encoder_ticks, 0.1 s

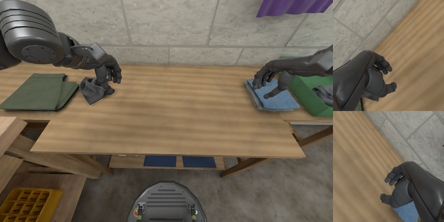R joints 106 82 -76 122 -93 74 -154, 437 -318 982, 0 0 -100, 96 29 0, 30, tips 15 24 125, 21 69 126, 4 69 126, -13 70 122, -27 72 109. L joints 127 58 -102 124 80 -69 54, 466 183 982, 0 0 -100, -96 27 0, 30, tips 15 -25 124, 21 -69 125, 4 -69 125, -13 -70 121, -27 -72 109. Torso joints 196. Base. Head 0 46. Camera 144 -1 1270, 59 0 -81, 0 -100 0
3249,2976,1188,3442,990,2889,295,30,15,24,125,21,69,126,4,69,126,-13,70,122,-27,72,109,3497,2706,888,3453,2964,1267,2662,30,15,-25,124,21,-69,125,4,-69,125,-13,-70,121,-27,-72,109,196,0,0,2048,2049,2569

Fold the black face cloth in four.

3249,2976,1188,3442,990,2889,295,30,15,24,125,21,69,126,4,69,126,-13,70,122,-28,72,109,3496,2709,888,3453,2964,1268,2659,30,15,-24,124,21,-69,125,4,-69,126,-13,-70,122,-27,-72,109,196,0,0,2048,2047,2569
